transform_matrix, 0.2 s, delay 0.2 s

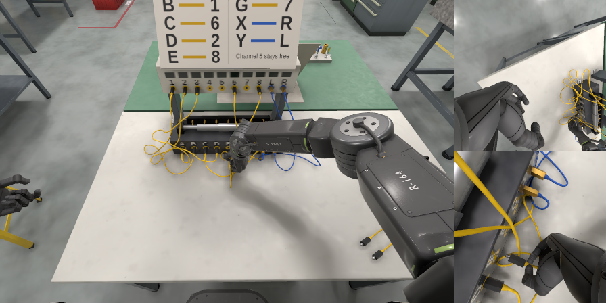R 571 -2 33, 31 66 -69, -19 -66 -72, 0, tips 13 30 91, 16 44 92, 6 38 52, -9 36 47, -18 35 43. L 360 440 237, 36 -92 -16, 0 -17 99, 23, tips 14 -15 91, 14 -64 92, 6 -37 62, -8 -34 55, -18 -33 50. Base. Head 0 53. Camera 128 2 675, 61 0 -80, 0 -100 0
right matrix: 0.930 -0.195 0.310 0.571 -0.358 -0.664 0.657 -0.002 0.078 -0.722 -0.687 0.033; gripper: 0.000; thumb: 0.013 0.030 0.091; index: 0.016 0.044 0.092; middle: 0.006 0.038 0.052; ring: -0.009 0.036 0.047; little: -0.018 0.035 0.043
left matrix: 0.933 -0.004 0.359 0.360 0.353 -0.172 -0.919 0.440 0.066 0.985 -0.159 0.237; gripper: 0.023; thumb: 0.014 -0.015 0.091; index: 0.014 -0.064 0.092; middle: 0.006 -0.037 0.062; ring: -0.008 -0.034 0.055; little: -0.018 -0.033 0.050
base: 0.000 0.000 0.000
head: -0.002 0.919

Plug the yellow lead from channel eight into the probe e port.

right matrix: 0.930 -0.193 0.312 0.575 -0.358 -0.664 0.657 0.001 0.080 -0.723 -0.687 0.032; thumb: 0.015 0.038 0.087; index: 0.017 0.037 0.088; little: -0.018 0.034 0.043
left matrix: 0.933 -0.004 0.359 0.360 0.353 -0.173 -0.919 0.440 0.066 0.985 -0.160 0.237; gripper: 0.024; thumb: 0.013 -0.014 0.091; index: 0.014 -0.064 0.091; ring: -0.009 -0.034 0.054
